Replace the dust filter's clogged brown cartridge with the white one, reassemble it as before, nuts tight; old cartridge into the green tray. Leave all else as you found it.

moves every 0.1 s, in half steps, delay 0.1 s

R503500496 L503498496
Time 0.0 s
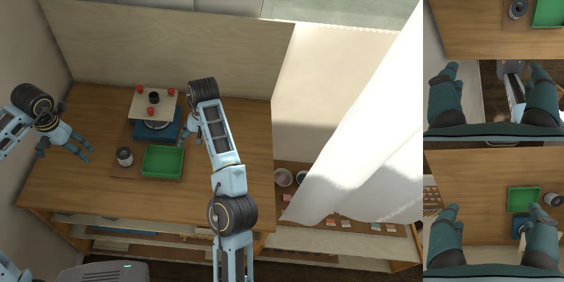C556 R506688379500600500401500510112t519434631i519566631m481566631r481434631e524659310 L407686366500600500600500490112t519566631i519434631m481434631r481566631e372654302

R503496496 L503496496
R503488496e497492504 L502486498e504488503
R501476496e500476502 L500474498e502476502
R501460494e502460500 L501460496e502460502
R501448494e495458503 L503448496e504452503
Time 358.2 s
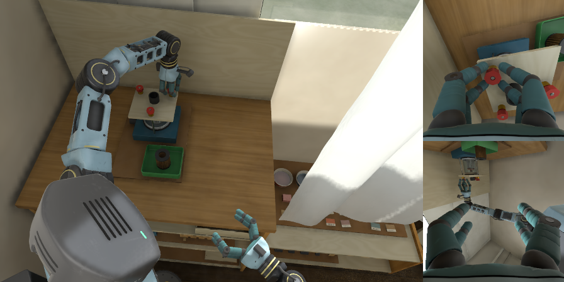C556 R526705318429500571429500429080t519452631i519548631m481548631r481452631e556690204 L476710455500600500483500401016t518516631i519484631m481484631r481516631e436638391

L498498498502352500500
L499496496502354500500
L499496496500354500500
L499496496500354500500e517488496
L499498496500354500500
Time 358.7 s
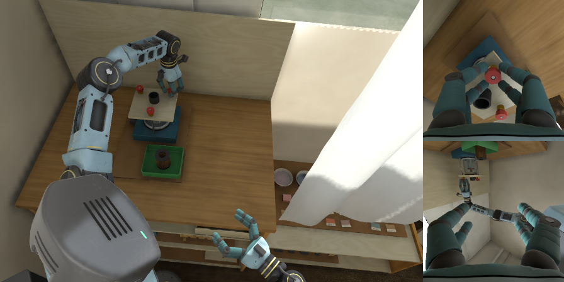C556 R526705318429500571429500429080t519452631i519548631m481548631r481452631e556690204 L476710455500600500579500439016t518516631i519484631m481484631r481516631e438636390

L501498496502354500500
L499498496502352500500
L499498496500360500500
L498496498500400500500e519492497
hold
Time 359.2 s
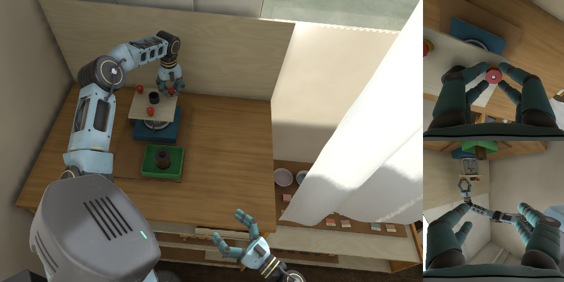C556 R526705318429500571429500429080t519452631i519548631m481548631r481452631e556690204 L476710455500600500592500540016t518516631i519484631m481484631r481516631e440634389

L499496496500482500500
L499498496
hold
hold
L499498496500502500500t500495500i500505500m500505500r500495500
L501498496500512500500
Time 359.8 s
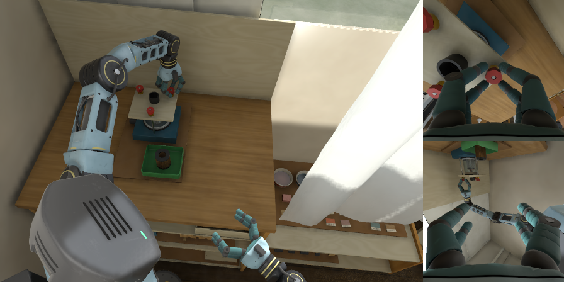C556 R526705318429500571429500429080t519452631i519548631m481548631r481452631e556690204 L476710455500600500580500560016t518516631i519484631m481484631r481516631e442633389

L501498496500550500500t500495500i500505500m500505500r500495500
L499498496500592500500t500495500i500505500m500505500r500495500
L499498496500626500500t500495500i500500499m500505500r500495500
L499498496502640500500t500495500i500499500m500505500r500495500
L499498494502646500500i500501500r500499500
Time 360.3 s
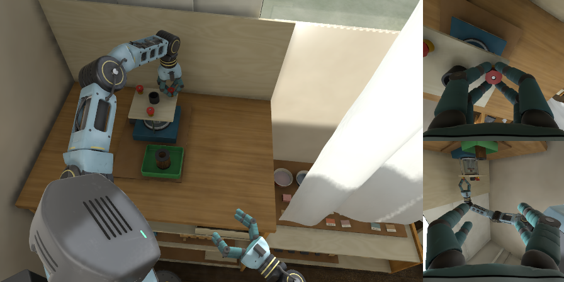C556 R526705318429500571429500429080t519452631i519548631m481548631r481452631e556689204 L476710455500600499598500521004t519509631i519489631m481490631r481510631e441634390

L499498494500646500500t500495497i500511496m500509496r500492496
L499498496500646500500t499490494i500519492m500517491r500484491e495510503
L499498496500646500500t499487492i500524488m500522487r500479488
L499496496500648498500
L501496494500648500500i500520489m500519489
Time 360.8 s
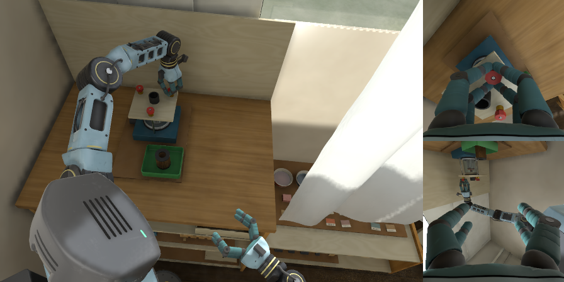C556 R526705318429500571429500429080t519452631i519548631m481548631r481452631e556689204 L476710455499600500574500432000t519505630i519492630m481494630r481507630e438636390

L501496494500648500500
L499496494500646500500t499492496
L499496494500646500500
L499496494500646500500
L499496494498648500500
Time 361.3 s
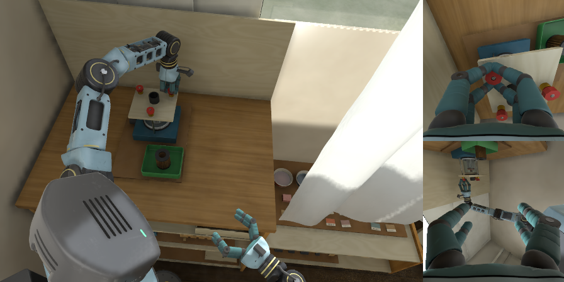C556 R526705318429500571429500429080t519452631i519548631m481548631r481452631e556689204 L476710455500600501465500406000t519502628i519494630m481495630r481506630e435639391

L499496494498648500500
L499496494500648500500
L499496494500646500500
L499496494500646500500
L499496494500646500500
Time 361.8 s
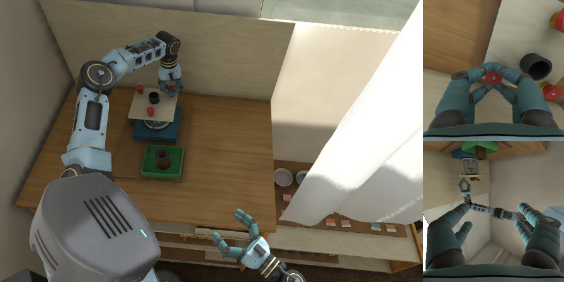C556 R526705318429500571429500429080t519452631i519548631m481548631r481452631e556689204 L476710455500600500403500476000t519502628i519494630m481495630r481506630e434641391

L499496494500646500500
L499496494500648500500
L499496494500648500500
L499496494500648500500
L499496496500646500500
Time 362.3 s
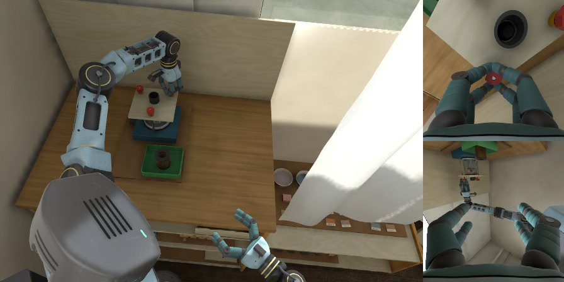C556 R526705318429500571429500429080t519452631i519548631m481548631r481452631e556689204 L476710455500600500441500581000t520502628i519494630m481495630r481506630e433643391

L499496496500638500500
L499496496500600500500
hold
hold
L501496496502504500500t499496498i500512494m500512493r500487493
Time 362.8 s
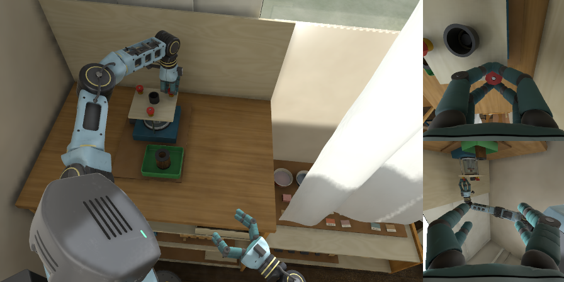C556 R526705318429500571429500429080t519452631i519548631m481548631r481452631e556689204 L476710455500600499522501598000t520502628i519494630m481495630r481506630e433644392

hold
hold
L499496496
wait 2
L499496496500498500500t499497499i500510495m500510495r500488495
L499496496500496500500t499503501i500502498m500502498r500497498
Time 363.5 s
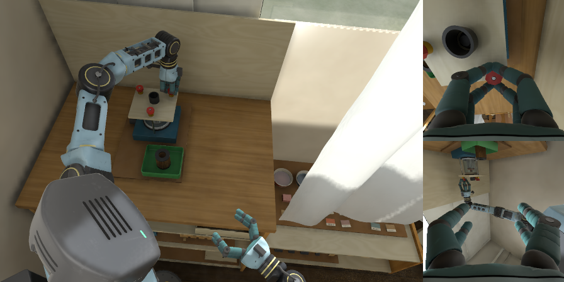C556 R526705318429500571429500429080t519452631i519548631m481548631r481452631e556689204 L476710455500600500523500597000t520503629i519494630m481495630r481507630e433643392

L501496496500494500500t499510502i500493501m500493501r500506501
L501496496500488500500t499512502i500491501m500490501r500509501
L501496496500452500500t499512502i500490501m500489501r500510501
L499498496500408500500t499509501m500491501
L499498496500372500500t500504500i500497500m500497500r500502500
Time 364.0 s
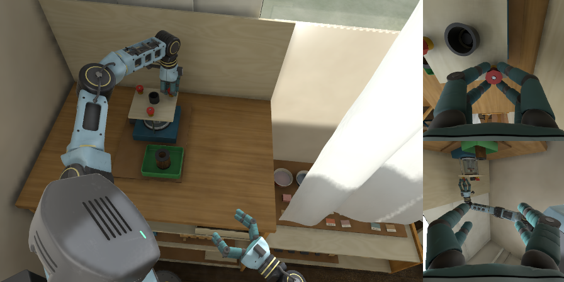C556 R526705318429500571429500429080t519452631i519548631m481548631r481452631e556689204 L476710455500600500514500599013t519515631i519486631m481486631r481514631e434643392

L499498496500356500500t500499500i500500501
L499498496500352500500i500501500m500501500
L499496496500350500500
L499496496500348500500
L499498496500348500500
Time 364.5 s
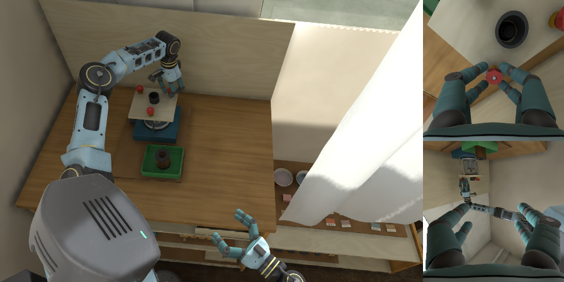C556 R526705318429500571429500429080t519452631i519548631m481548631r481452631e556689204 L476710455500600500432500573017t519517631i519483631m481483631r481517631e434642391

L499498496500348500500
L498498498500348500500e512488498
L499496496500348500500
L499496496500348500500
L499498496500348500500
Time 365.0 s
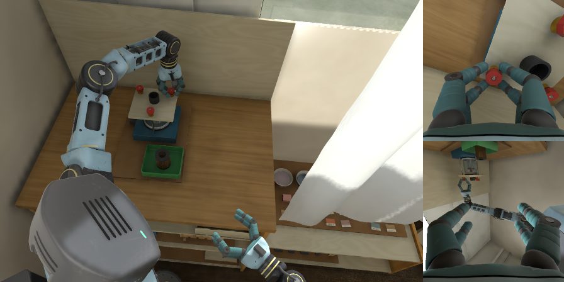C556 R526705318429500571429500429080t519452631i519548631m481548631r481452631e556689204 L476710455500600500408500461016t519516631i519484631m481484631r481516631e435640391

L498498498500348500500
L498498498500348500500
L499498496500348500500
L499498496500350500500
L499496496502350500500e515484496
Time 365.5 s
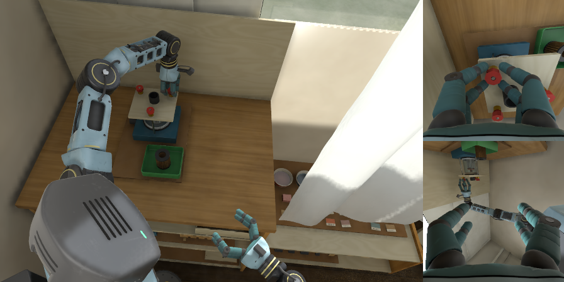C556 R526705318429500571429500429080t519452631i519548631m481548631r481452631e556689204 L476710455500600500495500400016t519516631i519484631m481484631r481516631e436639391

L499496496502348500500
L499496496502348500500
L499498496500348500500
L498498498500356500500
L498498498500398500500
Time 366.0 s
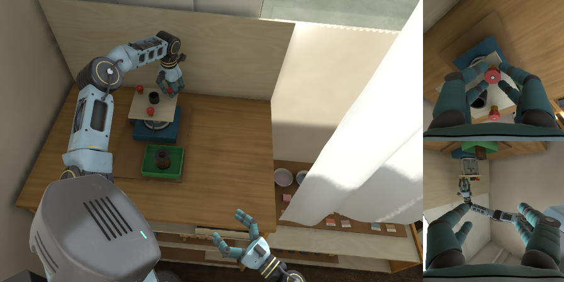C556 R527705318429500571429500429080t519452631i519548631m481548631r481452631e556690204 L476710455500600500587500451016t519516631i519484631m481484631r481516631e438636390

L499498496500446500500
hold
hold
hold
L499498496500500500500
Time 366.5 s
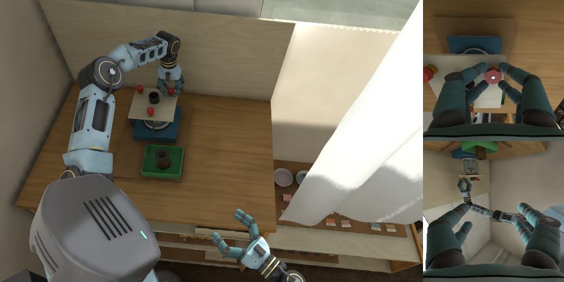C556 R526705318429500571429500429080t519452631i519548631m481548631r481452631e556690204 L476710455500600500600500494016t519516631i519484631m481484631r481516631e439635390

Lt500495500i500505500m500505500r500495500
L499496496500502500500
L499496496500530500500t500495500i500505500m500505500r500495500
L499496496500574500500t500494500i500499500m500505500r500495500
L499498496500616500500t500494500i500499500m500505500r500495500
L499498496500640500500t500494500m500505500r500495500
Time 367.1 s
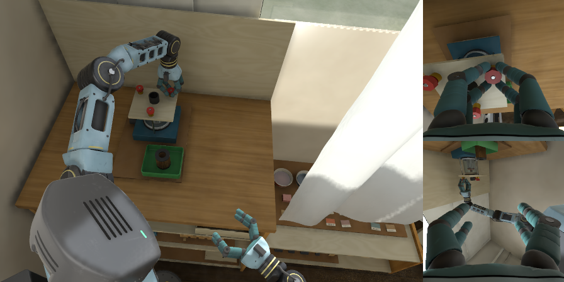C556 R526705318429500571429500429080t519452631i519548631m481548631r481452631e556690204 L476710455500600499595500470007t519510632i519487631m481490631r481510631e439635390

L499498496500648500500m500505500r500495500e496508499
L499498496500650500500t499494497i500508497m500508497r500493497
L498498498500652498500t499486492i500523489m500521488r500480488
L498498498500652498500t499478485i500534479m500533476r500469477
L498498498500652498500t499478485i500534477m500534474r500467475
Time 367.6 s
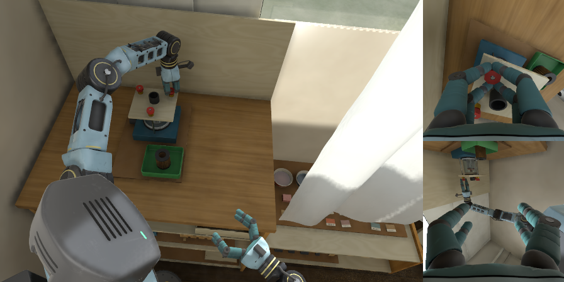C556 R526705318429500571429500429080t519452631i519548631m481548631r481452631e556690204 L476710455499600500529500404000t519504630i519490630m481493631r481506631e437637391

L499496496500652500500i500530478
L499494494500652500500t499484490m500532476
L501496496500652500500
L501496496500652500500i500531477
L501496494500652498500t498485490
